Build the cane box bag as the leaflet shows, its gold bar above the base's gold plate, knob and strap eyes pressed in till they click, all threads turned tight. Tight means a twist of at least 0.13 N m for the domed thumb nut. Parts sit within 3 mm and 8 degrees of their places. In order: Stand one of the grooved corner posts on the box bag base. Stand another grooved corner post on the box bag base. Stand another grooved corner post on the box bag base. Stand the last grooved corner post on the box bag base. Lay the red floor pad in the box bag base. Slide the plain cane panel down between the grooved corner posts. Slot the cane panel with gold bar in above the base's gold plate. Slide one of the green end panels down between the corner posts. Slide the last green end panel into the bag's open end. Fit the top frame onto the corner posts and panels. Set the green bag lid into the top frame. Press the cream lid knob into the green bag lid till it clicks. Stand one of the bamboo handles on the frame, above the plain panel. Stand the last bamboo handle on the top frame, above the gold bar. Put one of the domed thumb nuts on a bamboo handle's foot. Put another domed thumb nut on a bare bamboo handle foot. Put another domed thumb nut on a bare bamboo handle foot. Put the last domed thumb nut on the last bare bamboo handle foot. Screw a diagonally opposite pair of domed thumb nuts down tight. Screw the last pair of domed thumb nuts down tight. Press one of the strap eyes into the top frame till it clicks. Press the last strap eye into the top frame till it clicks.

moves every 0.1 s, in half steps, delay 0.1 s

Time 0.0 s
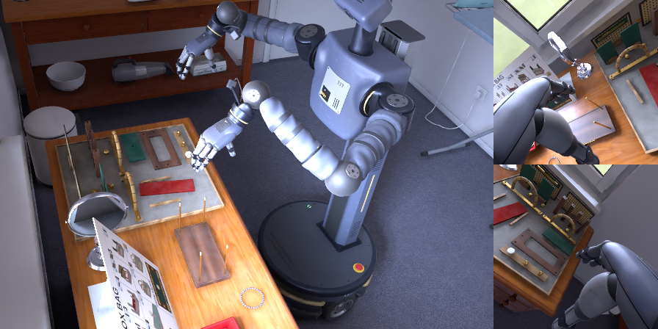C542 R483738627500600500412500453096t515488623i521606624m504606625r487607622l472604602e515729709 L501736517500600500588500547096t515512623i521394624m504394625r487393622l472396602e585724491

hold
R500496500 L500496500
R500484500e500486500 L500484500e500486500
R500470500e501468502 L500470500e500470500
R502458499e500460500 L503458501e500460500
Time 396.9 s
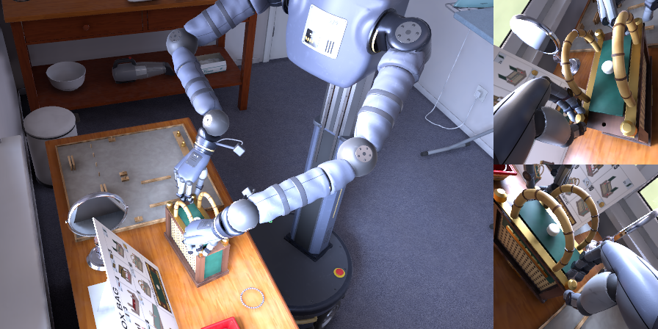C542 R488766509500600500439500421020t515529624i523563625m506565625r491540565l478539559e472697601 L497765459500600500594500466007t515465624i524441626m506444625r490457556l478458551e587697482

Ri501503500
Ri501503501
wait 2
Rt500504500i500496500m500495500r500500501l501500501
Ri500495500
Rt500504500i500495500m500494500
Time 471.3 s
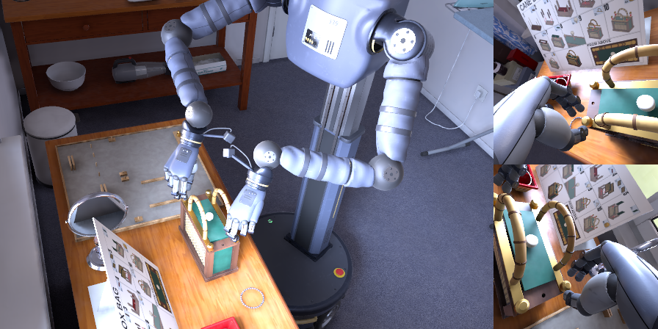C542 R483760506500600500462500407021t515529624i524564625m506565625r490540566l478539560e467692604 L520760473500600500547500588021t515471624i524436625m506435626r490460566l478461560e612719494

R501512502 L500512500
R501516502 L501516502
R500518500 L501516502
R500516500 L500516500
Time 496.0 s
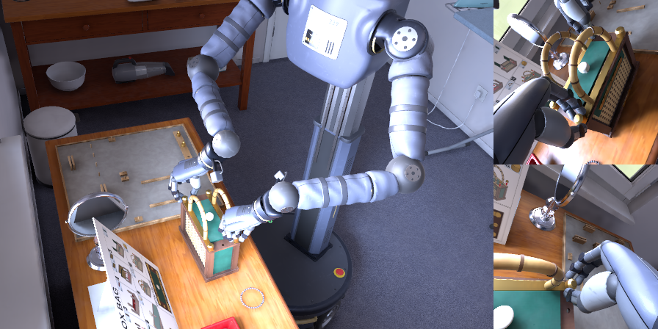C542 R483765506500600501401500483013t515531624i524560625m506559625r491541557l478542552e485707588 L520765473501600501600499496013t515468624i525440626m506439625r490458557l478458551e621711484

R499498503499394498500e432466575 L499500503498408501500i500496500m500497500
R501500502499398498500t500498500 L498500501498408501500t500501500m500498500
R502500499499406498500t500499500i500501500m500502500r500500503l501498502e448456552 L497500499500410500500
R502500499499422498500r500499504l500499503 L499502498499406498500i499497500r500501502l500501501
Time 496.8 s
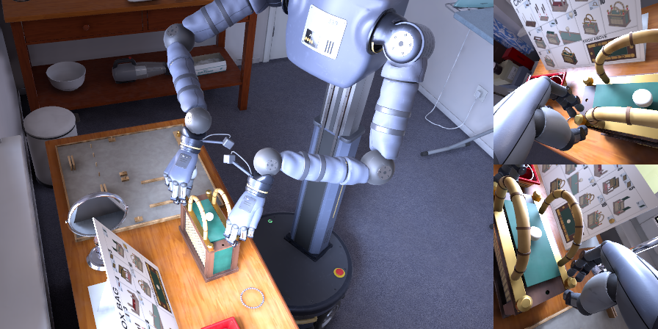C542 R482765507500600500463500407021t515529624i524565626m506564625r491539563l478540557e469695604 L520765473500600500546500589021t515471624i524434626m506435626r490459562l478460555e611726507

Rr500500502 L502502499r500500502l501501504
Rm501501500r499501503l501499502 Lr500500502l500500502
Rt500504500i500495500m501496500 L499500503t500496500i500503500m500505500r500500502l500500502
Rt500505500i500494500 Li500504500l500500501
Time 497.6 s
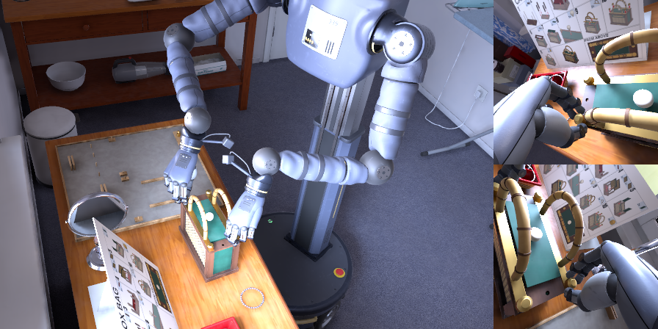C542 R483765506500600500464500407012t515533625i524560626m507559626r490540566l479539560e469695604 L520765473500600500546500589012t515467625i524440625m506440625r490459566l479461560e611726507

R501500502500506500500t501509497i499494498m500497498r500500497l500500497 L500500500500508500500t501495498i500501499m500503499l500500499
R500500500500522500500m500496498l501500497 L500500500500544500500t501491497i499503498m500505498r500500497l501500497
R500500500500544500500i499494498r500500497e518522486 L500500500500582500500
R502500499500568500500r500500497l501501497 L502498499500594500500m500505498r500500497l501499497
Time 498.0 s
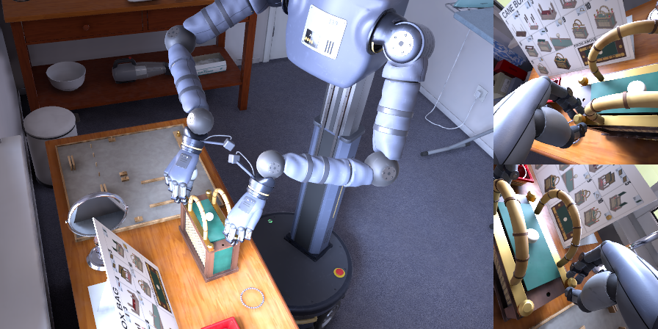C542 R483765506500600500448500414010t514534624i524560626m506559625r490540563l479539557e471698603 L520765473501600500572499570011t516466624i524440625m506440625r490459563l479461557e617723501

R502500499500584500500i499493498 L502498499501590502500t500491498i499504499r500500497l501500497
R500500500500596500500t503509497m500497499r500500497l500500498e554538442 L500498500501590502500t499490497i499506498m500506498l500500498
R500500500501604502500t503511496m500496498r500501497l500500498 L500498500501592502500r500500497l500500498
R499500498501606502500t503511497m500496499l500500498 L500498500503592501500l500500498
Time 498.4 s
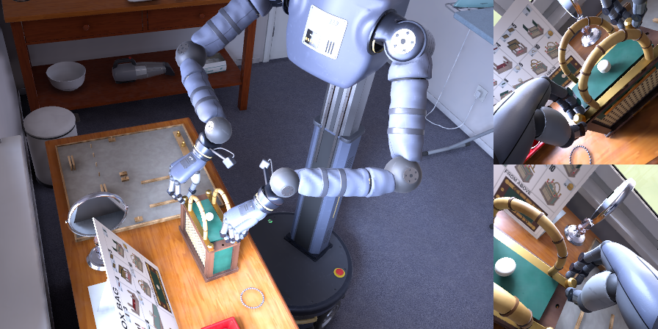C542 R483765506500600500405500468009t514534624i524559625m506558624r490540559l479540554e482706592 L520765473501600499600499508010t516466624i523440625m506441625r490460560l479461554e622712486

R500498500501598502500r500501498l500501498e567518423 L499498498503586501500i499505499r500499497l500499498
R500498500503564501500t504511497r500501498 L499496498501554502500
L498496501501520502500
R501498502500504500500 Lt498491497i499507498r499499498l500499499
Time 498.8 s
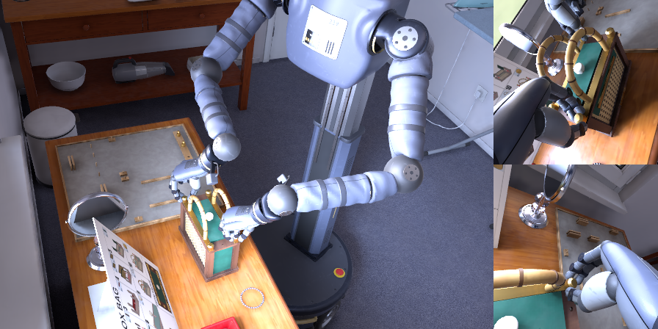C542 R483765506500600500401500515009t514534624i524559625m506558625r490541557l478541552e492709581 L520765472500600500595500468009t516465624i524440625m506442625r490459558l479460552e618707481

Ri498494498r500501499l500501499
hold
R500500500
Rr499502499
L503496501
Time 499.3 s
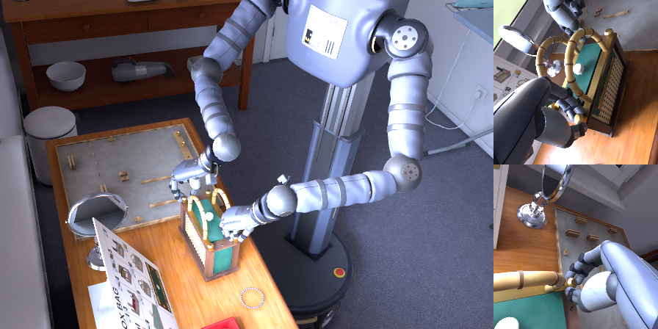C542 R483765506500600500401500515009t514534624i524559626m506558625r490542556l478542551e492709581 L520765473500600500595500468009t515466624i524440625m506442625r490458556l478459551e618707481

hold
hold
Rt503509497i499495498m500497498 Lt499492498i499504499m500503499r500499500
R500500500500492500500t501503499i500498499m500499499 L500496500500494500500t500497499i500502499m500501499
R498500501500458500500t500499500i500501500m500501500 L500498500500464500500t500501500i500499500m500499500r500501500
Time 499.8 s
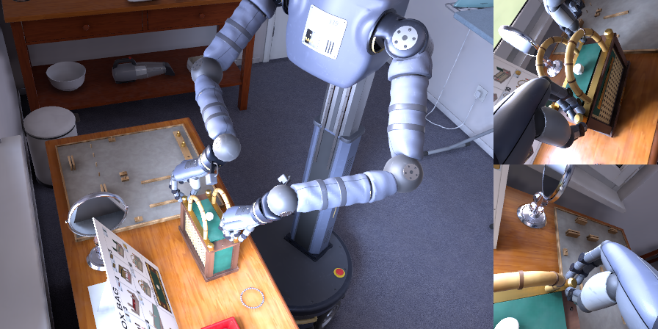C542 R483765506500600500401500515010t514534624i524559625m506558625r489543555l478542551e491709581 L520765473500600500595500468010t515466624i524440626m507441625r490458556l478459551e618707481

R498498501500420500500t500498500i500502500m500502500e443486559 L501498502499430498500t500502500i500498500m500498500r500501500
R499498503500400500500t500497500i499503500m500504500 L502498504499414498500t500503500i500497500m500497500e525538537
R502500504499396498500t500496500i500504500m500504500 L499500503500410500500t500503500i500497500m500498500
R502500504499400498500t500498500i500503500e440462567 L499500503498410501500t500502500m500498499
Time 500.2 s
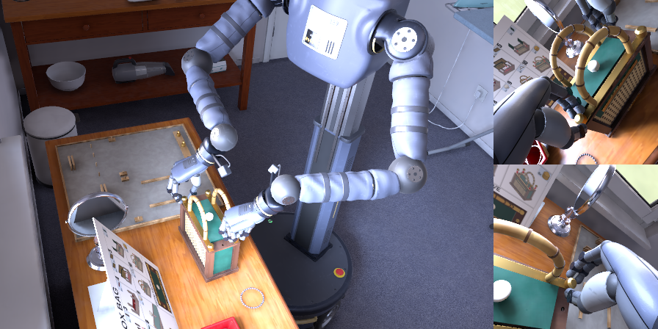C542 R483765506499600501410500456016t514531624i524562626m506562625r489543555l478542551e479704595 L520765473501600500598499519016t515469624i524437625m507438626r490458556l478459551e622714488

R500500500499406498500t500499500 L500500500498408501500
R499498498499422498500i500501500m500501500r500499501l500500501 L502502499499404498500m500498500r500501504l500501502
R500498500497442499500r500498504l501499504 L500502500499406498500t500501500l500502505
R498500501497466499500t501499500r501497505l500499503 L501502502497436499500r500501507l500501504
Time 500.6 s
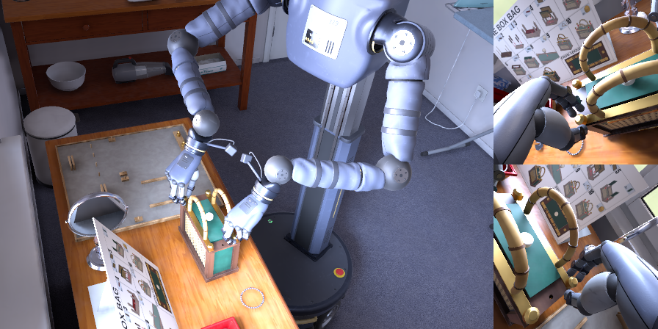C542 R483765506500600501454500411020t514529624i524565626m506564625r490543556l478542551e470697604 L520765473500600501563500578019t515470624i524435626m507436625r490459559l478460553e614725503

Rr500499506l501498505 L501502502
Rr500500503l500500503 L502502499499496498500r500500504l501500502
Rr500500502l500500503
Ri500499500r500500502l500500502 Lr500500502l500500502
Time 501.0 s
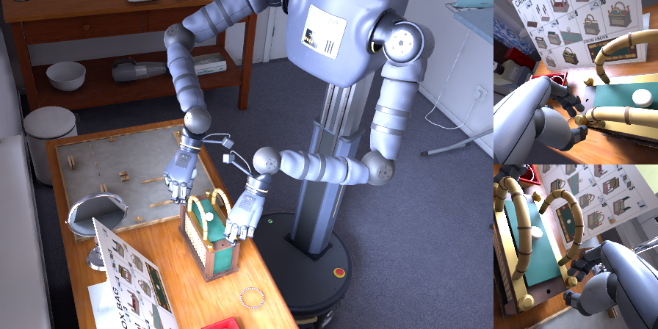C542 R483765506500600500463500407021t515529624i524565626m506564625r490541562l478540557e469696604 L520765473500600500547500588020t515471624i524435626m507435625r490460565l479461557e612726506

Lr500500501l500500502
Rr500500502 L499500503
Rr500500502l501500501 L499502503
hold
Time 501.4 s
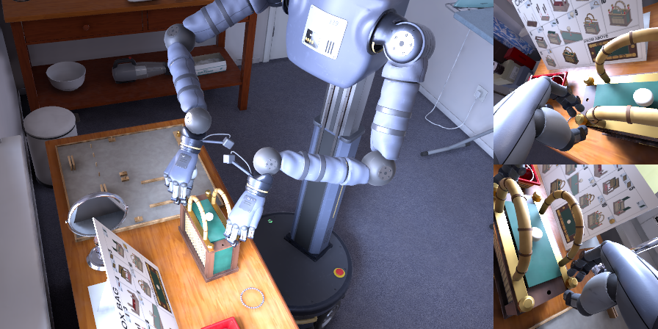C542 R482765506500600500463500407021t515529624i524564626m506564625r490541565l478540558e469696604 L520765473500600500547500588020t515471624i524435626m507435625r490460566l478461559e612726506

R502498499l501499501
hold
hold
R500500500500498500500t500504501i500494500m500496501 L500500500500498500500t500496500i500506500m500505500
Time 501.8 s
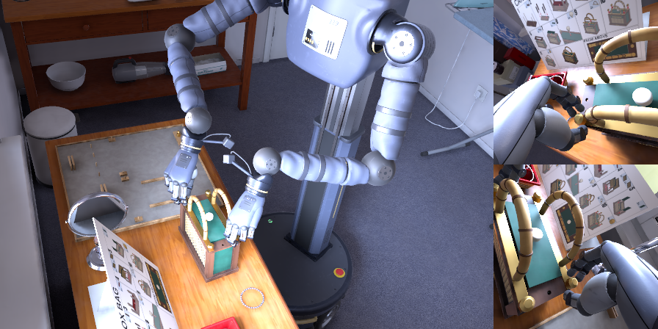C542 R483765506500600500463500407021t515529624i524564626m506564625r490541566l479539560e469696604 L520765473500600500547500588020t515471624i524435626m507435625r490460566l478461559e612726506

R499500498500496500500 L500500500500496500500
Rt500505500i499494500m500495500 Lt500496500i500506500m500505500
Rt500507499i499499499m500494499 Lt500497501i499506500m500505500
Rt500506499m500499499 Lt500499500i499502499m500501499
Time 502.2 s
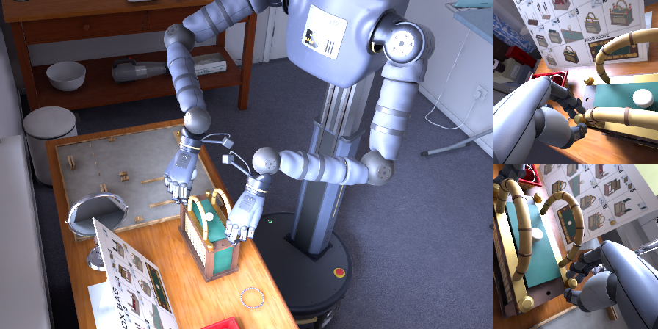C542 R483765506500600500464500407012t515533625i524560626m506560626r490541566l479539560e469696604 L520765473500600500545500589012t515467624i524441626m507440626r490460566l478461559e611726506

R501500502502504499500t500503499i500496499m500499499 L501500502500508500500t501495498i499503498m499502498r500500499
R501500502500522500500t501507498i499493499m500496498r500500499l500500499e508508492 L501500502502544499500t501490496i499505497m499504497r500500497l501500497
R501500502500544500500t501507497i499492498m500494498r500500497l500500497 L500500500500582500500t501490497i499506498
R502500499501568502500l501500497 L501498497500594500500i499506498r500500497
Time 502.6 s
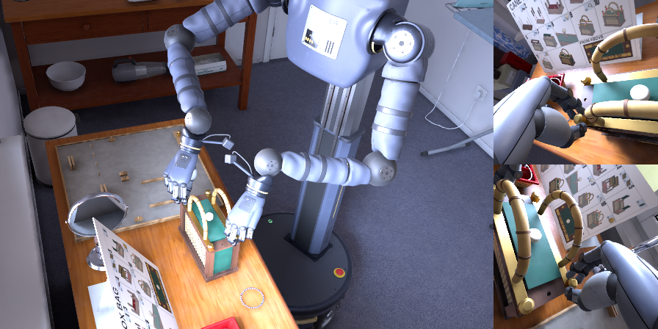C542 R482765506500600500454500411010t515535624i524559626m506560625r490541565l479539559e471698603 L520765473501600500564499577009t515466624i524442625m506441624r490460564l479461557e617723500

R502500499501586502500t501508497r500500497e543540458 L502498499501592502500m500504499r500500497l501500498
R502500499500598500500t502510497r500500497l501501497 L502498499501590502500t500491497l501499498
R500500500500604500500t502511497 L502498499503592501500r500500497l500500498
R500498500501604502500t502512497i498494498m500495498r500500497l500500498e567528423 L501498497502592499500l500500498
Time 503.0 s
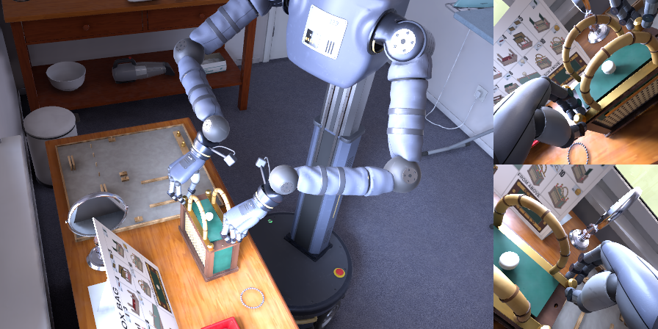C542 R483765506501600500409500458009t514534624i524558625m506559625r490540561l479540555e483707592 L520765473501600499598499518009t515465624i524442625m506441625r490460561l479460555e622711485

R502498499503598501500r500501497l500500498 L501498497501584502500r500499497l500500498
R502498499503564501500l500500498 L499498498501554502500
Ri499494498m499495498r500501498l500501498 L500498500501522502500
Lt499491497i498507498r500499498l500499499
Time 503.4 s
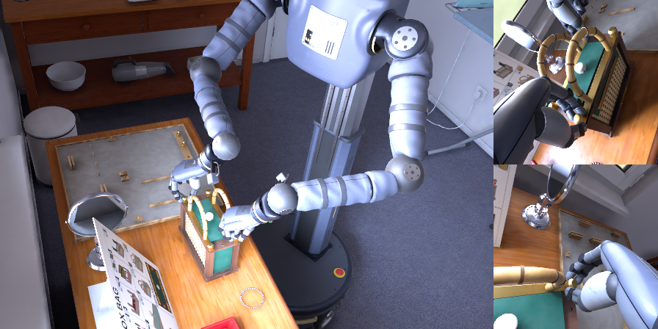C542 R483765506500600501401500514009t514534624i524558625m507559625r490541558l479540553e492709581 L520765473500600500595500469009t516465624i524442625m506441625r490459558l479460552e618706480

Rr499501498l500501499
R499500503500500500500
L500498500i499506498r499499499l500499499
Rt501507498i499497499m500497499 Lt500495499i500503499m500502499r500499500
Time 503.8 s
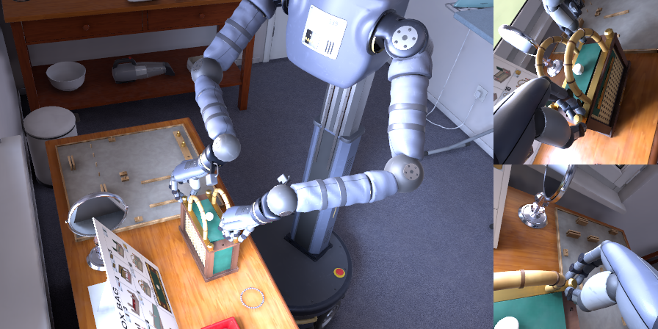C542 R483765506500600500401500514009t515534624i524558625m506558625r490542556l478541551e492709581 L520765473500600500595500468009t514466624i524442625m506441625r490458556l478459551e618706480

Rt500501500i500499500m500499500r501500500 Lt500499500i500501500m500501500r500500501l500500501
R499500503500480500500t500499500i500501500m500501500 L501498502500482500500t500501500i500499500m500499500r500501500l500501501
R498500501500440500500t500498500i500503500m500503500e456490545 L501498502500448500500t500502500i499497500m500497500e524528525
R501500502499410498500t500497500i500504500m500505500 L501500502499422498500t500503500i500496500m500496500
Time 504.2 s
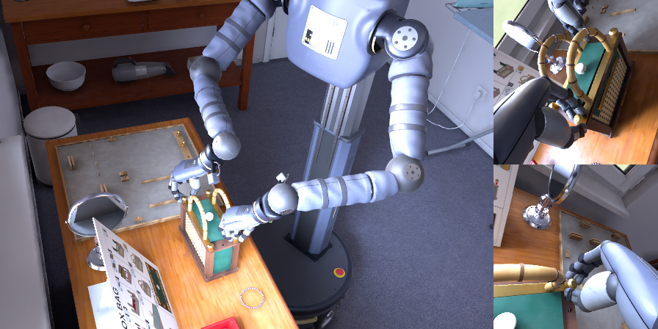C542 R483765506500600501400500494013t515532625i524559626m506560625r491542556l478541551e488708585 L520765473500600500599500485013t514467624i524440626m506439625r490459557l478459552e620709483

R501498502499398498500t500496500i500506500m500505500r499499502l500499502e431472573 L499500503499412498500t500503500i500497500e515548550
R501498502499396498500r499499504l500499504 L498498501498408501500t500501500
R500500500499400498500t500499500l500499503e442458562 L500500500498408501500
R500498500497410499500r500499506l501499505 L500500500500408500500i500497500m500499500r500500502l501500501
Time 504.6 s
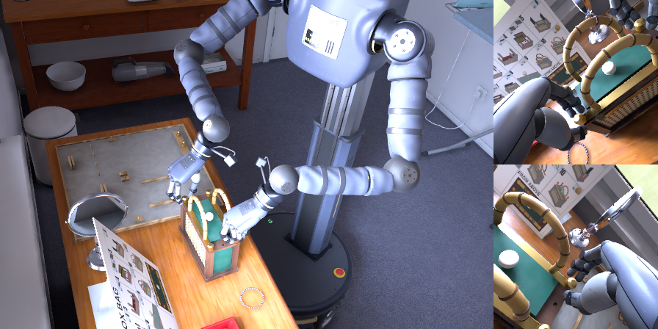C542 R483765506500600501431501427022t515528625i524565626m506565625r490541560l478540554e474701600 L520765473500600500586500550018t514470624i524437626m506436625r490459556l478459552e621720495

R500498500497428499500 L498502501500404500500t500501500r500499504l500500503
R500498500497450499500r500500504l501500504 L498502501499416498500i500499500r500501504l501501503
R499498498499476498500r500500502l500500502 L499500503499454498500r500501503l501502503
Lt501501500r500502504l501502503
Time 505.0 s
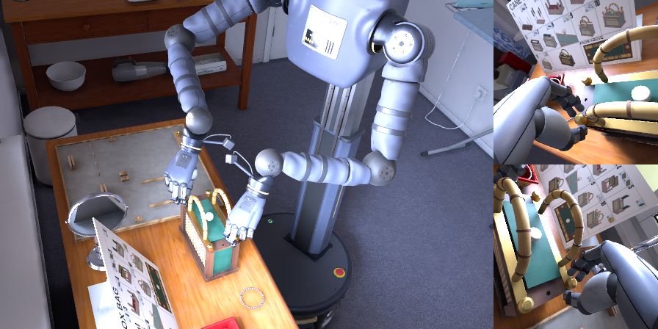C542 R482765507500600500463500407022t515529625i524565626m506565625r490540565l479539559e469696604 L519765473499600500547500588020t514470624i524435626m506436625r490460561l479461555e611726507

Rr500500501 L502502499499498498500
Lr500500502l500500502
L501500502r500500502
Rt500507500i499494500m500495500 Lt500496500i500506500m500505500r500499502l500499502
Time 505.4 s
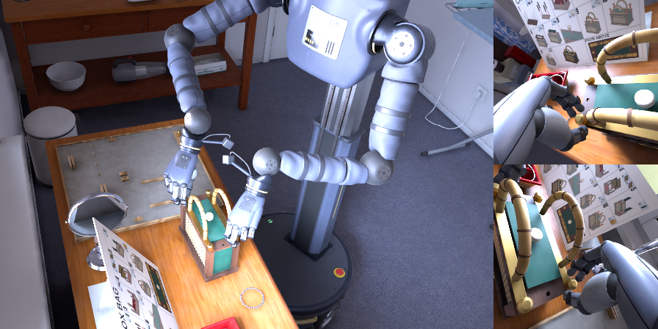C542 R483765506500600500464500407022t515529625i524565626m506565625r490540566l479539559e469696604 L520765473500600500546500589020t515471624i524435626m506436625r490461564l479462558e611727507

R501500502
Rt500506500i500494500m500495500 Li500506500m500505500
Rt500501500i500499500m500495500 Lt500497501i500503500m501500500
Rt501504498i500497499m500499499 L500500500500502500500t500499500i499501499
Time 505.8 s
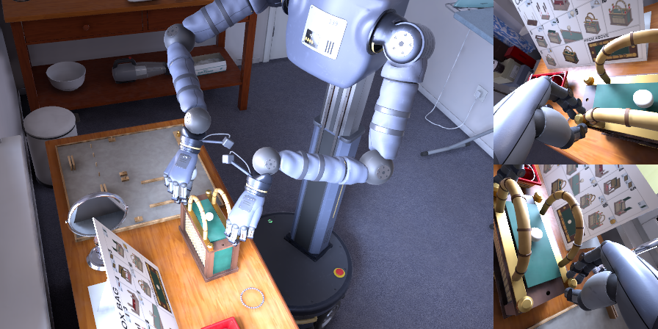C542 R483765506500600500463500407012t514533625i524560626m506560626r490540566l479539559e469696604 L520765473500600500546500589012t515468625i524441626m506440626r490460566l479461559e611726507

Rt501509497i499496498m500498498r500500499l500500499 Lt500497499i499504499m500503499
R500500500500508500500t502511497i499495498m500497498r500500497l501500497 L501500502500516500500t500493497i499506498m499506498r500500498l500500498
R500498500498528501500e511512491 L500500500500556500500r500500497l501500497
R502498499499552503500r500500497l501501497 L502500499500588500500r500500497
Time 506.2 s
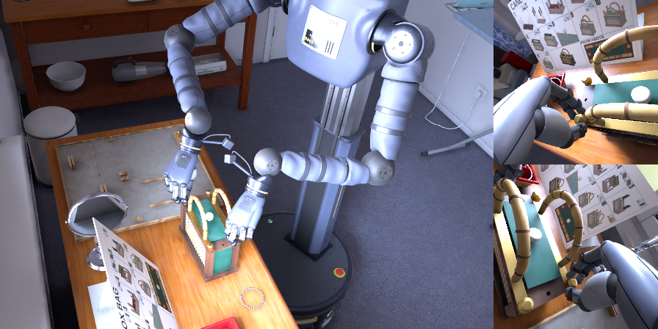C542 R482765506500600500455500411010t514534625i524560625m506560625r490540564l479539557e470697604 L519765473501600500562500578010t515467624i524442626m506441625r490460564l479461558e615725504

R504500498500574500500r500500497 L504500498500594500500t501492497r500500497l501499497
R501500497500590500500t502511497i499494498m500496498l500500498e547540452 L504500498501590502500t501490497i499505498r500500497
R501500497500600500500t503512496m500495498r500500497l500500498 L502500499503590501500r500500497l500500498
R501498497501604502500i499493498l500500498 L502500499502592499500i498506498m500505498r500500497l500500498
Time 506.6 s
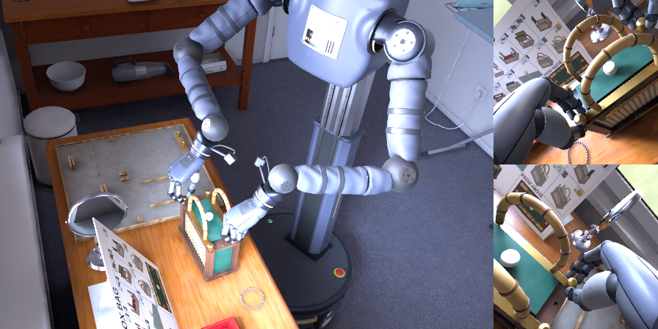C542 R483765506501600499411500455010t513535624i524560625m506559625r490540560l479540554e480705594 L520765473501600499598499520010t515466623i524442625m506441625r490460560l479460555e622714489

R499498498503604501500r500501497l500501498e568524421 L501498497502590499500l500500498
R500498500503590501500l500501498 L501498497503578501500r500499498l500499498
R501498502501552502500i498494498r500501498 L501498497501544502500
L500498500501514502500
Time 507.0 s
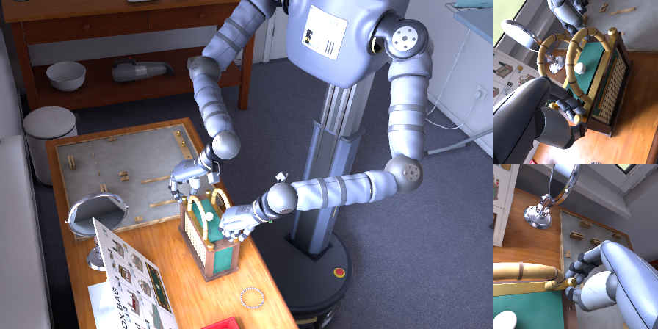C542 R483765506500600500401500515009t514535624i525559625m506559625r490541557l478541552e492709582 L520765473500600500595500468010t516466624i524441626m506441625r491459558l479459552e618707481

R499498503t504512496r500501499l500501499 Lr499499499l500499499
hold
hold
Rr499501499 Lt499491497r500499499
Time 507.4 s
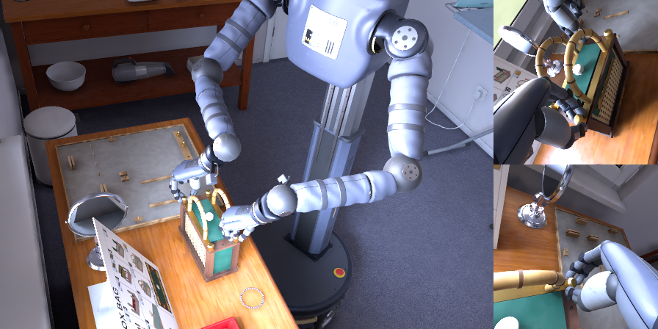C542 R483765506500600500401500515009t514535624i524560625m506558625r490542557l478542551e492709581 L520765473500600500595500468010t516466624i524442626m506441625r490458557l478458551e618707481

L502498499
hold
hold
Rt502508498i499496499m500498499 Lt500494499i500504499m500503499
R498498501500492500500t501502500i500499500m500499500 L502498499500494500500t500499500i500501500m500501500
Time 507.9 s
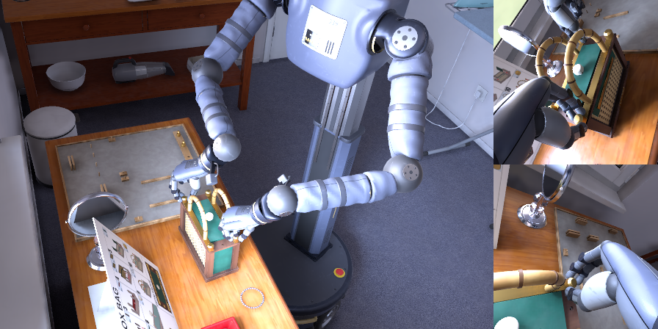C542 R483765506500600500401500515009t514535624i524560625m506558625r489543556l478542551e492709581 L520765473500600500595500468010t516466624i524441626m506441625r490458556l478458551e618707481

R498498501500458500500t500499500i500501500m500501500 L503498501499464498500t500501500i500499500m500499500
R500500500500420500500t500498500i500503500m500503500e443486559 L503500501499430498500t500503500i499498500m500498500
R501500502500400500500t500497500i500504500m500504500 L501500502500414500500t500504500i499497500m500497500
R502500504499394498500t500497500i500504500m500504500 L499498503498410501500t500502500e509548553
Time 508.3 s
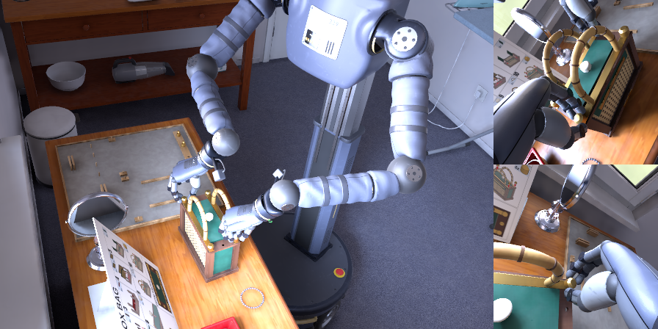C542 R482765506499600500403499475014t514532625i524562626m506560625r489543556l478542551e482707592 L520765473501600500600499502015t515468624i524439626m506439626r490458556l478458551e623711485

R501500502499398498500i500502500r500500501l500500501 L498498501498410501500i500499499m500498499
R503500501499406498500m500502500r500500503l501498503e448456551 L498500501498408501500m500499499
R502498499499422498500r500499503l500499503 L498500501500404500500i500497500m500498500r500501502l500501501
R500498500499440498500r500498506l501498505 L498500501499406498500m500499500r500502503l500500502
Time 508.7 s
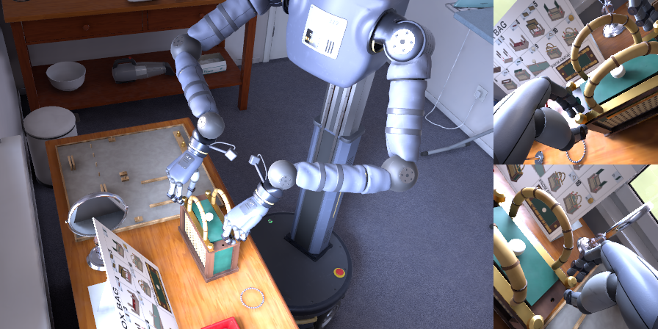C542 R483765506499600500444500417020t514530625i524565626m506564625r490542558l478541553e471698603 L520765473500600500576500565018t515470624i524437625m506436625r490458556l478458551e618722499

R500500500499466498500t501499500i499500500l500499503 L498500501499438498500t500501500i500499500r500501506l500501503
Rr500500504l500500503 L499500503499476498500
R502500499500498500500r500500502l501500502 Lr500500502l501502504
Rr500500502l501500502 L502502499m501500500r500500502
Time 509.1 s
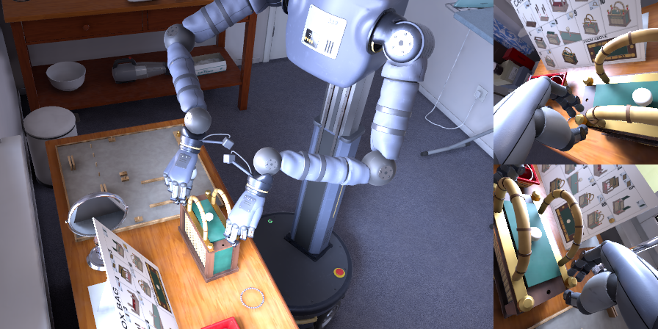C542 R482765506500600500462500407021t515529625i523565626m506564625r490541564l478540557e470696604 L520765473500600500547500588020t515470624i523435625m506435625r490459562l478460554e612725505

Rt500505500i500496500m500498501r500499502l501499502 L502500499500500500500t500498501i500503500m501503500r500501504l501501505
R500500500500498500500t500506500i500494500m500496501 L498500501500498500500t500497501i500505500m500505500l500500503
R500500500500496500500t500506500i500494500m500495500l500500501 L498500501500496500500t500496500i500505500m500505500r500500502
R500500500500496500500t500506500i500498500m500494500 Lt500495500i500505500m500505500
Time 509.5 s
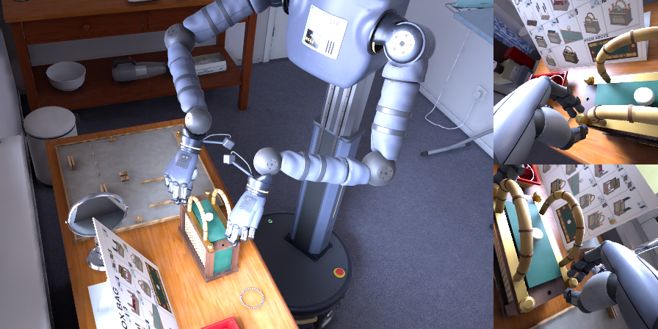C542 R483765506500600500464500407013t515533625i524561626m506562626r490540566l479539559e469695604 L520765473500600500546500589014t516468625i524439626m506439625r490460566l479461559e611726506

Rt500503499m500499499 Lt500499500i500501500m500505500
Rt500505498i500495498m500498498l500500499 Lt500497499i500502499m500501499
R501500502500504500500t500509497i499493498m500496498r500500497l501500497 L501500502500506500500t500492497i499504498m500502498r500500498l500500499
R500500500500522500500m500495498 L501502502500540500500t500491497i499505498m500503498r500500497l501500497
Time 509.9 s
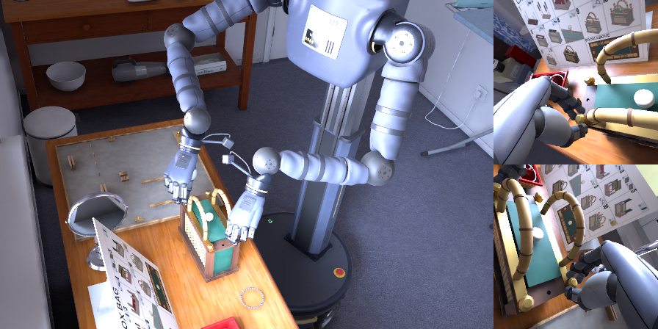C542 R483765506500600500465500406010t515535624i524560626m506561625r490540566l478539559e469696604 L520765473500600500546500589012t515468625i524440626m506441625r490460566l478461560e612725505

R502500499500542500500r500500497l501501497 L501500502500578500500r500500497e553470440
R502500499500564500500t501508497r500500497l501501497e529532477 L502498499500592500500r500500497l501499497
R502500499500582500500m500495498 L502500499500592500500t501492498i499506499r500500497
R500500500500596500500t503510497i499494498r500500497l500500498 L502500499501592502500t500491497i499507498m499504498r500500497l500500498
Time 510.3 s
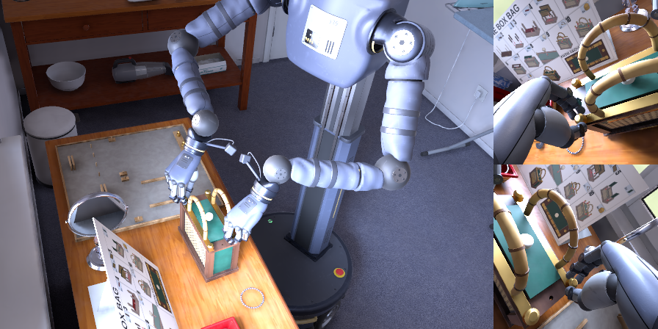C542 R483765506500600500433500426009t514536624i524559626m506560625r490540561l479540555e476702599 L520765473501600499586499552010t516466624i524440625m507441625r490460562l479460556e621717492

R500500500500604500500t503511497m500494498r500501497l500500498e562536430 L503500501503592501500t500490497r500500497l500500498
R500500500501606502500l500500498 L502500499502590499500m500504498l500500498
R500498500501600502500i498494498m500495498r500501498l500501498 L501498497502586499500r500499497l500499498
R503498501503568501500t502512496r500501498 L499498498503558501500l500499498
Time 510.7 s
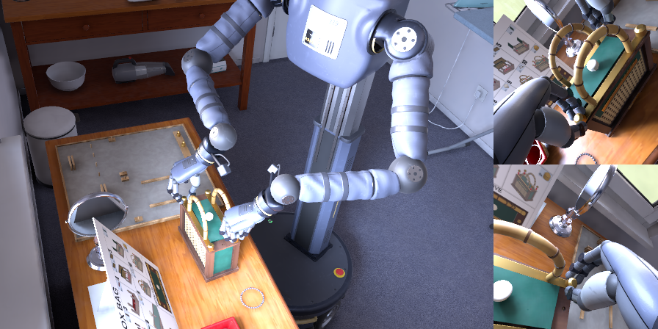C542 R483765506500600499400500493009t515535624i524559626m506559625r490540558l479540553e490709584 L520765473501600499599499487009t516465624i524441625m506442625r490460559l479460553e619707480

L500498500501524502500
R501498502500504500500 L501496502501506502500r499499499l500499499
Rr500501499l500501499
hold
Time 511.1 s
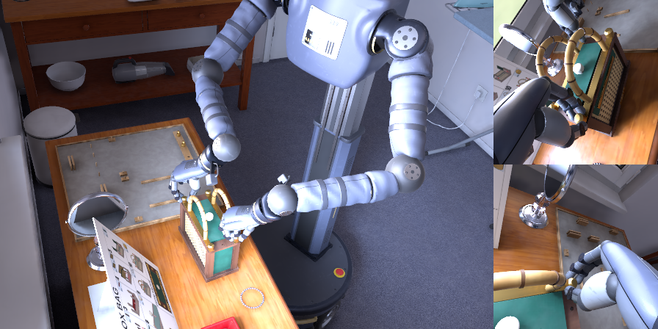C542 R483765506500600500401500514009t515535624i524559626m506559625r490541557l478541552e492710581 L520765473500600500595500468009t517465624i524441625m506442625r490459557l478458551e618706480

Rt501510497i499494498m500496498 Lt499493498i498506498r500499499
Rt501504499i500498499m500498499 Lt499497499i499502499m500501499
R499498503500498500500t500499500i500501500m500501500r500499501l500499501 L500498500500496500500t500501500i500499500m500499500r500501500
R499498503500466500500t500498500i500502500m500502500e472492525 L501498502500470500500t500502500i500498500m500498500r500501501e513518516
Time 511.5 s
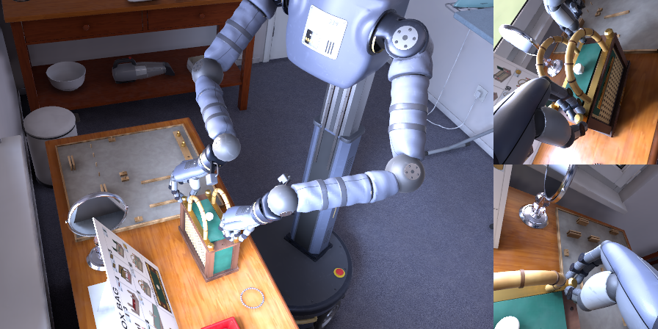C542 R483765506500600500401500514010t515535624i524559626m506560625r490542556l478542551e492710582 L520765473500600500595500469010t517466624i524440625m506441624r490458556l478458551e618706480

R500500500500426500500t500497500i499503500m500503500 L501498502499436498500t500503500i500497500m500497500e526538535
R501500502500402500500t500497500i500504500m500504500 L502500504499416498500t500503500i500498500m500497500
R500500504500396500500t500496500i500504500m500504500r500500502l501500501e432470575 L499500503498410501500t500502500
R499498503499398498500m500502500r500499506l500500503 L498500501498410501500i500499500
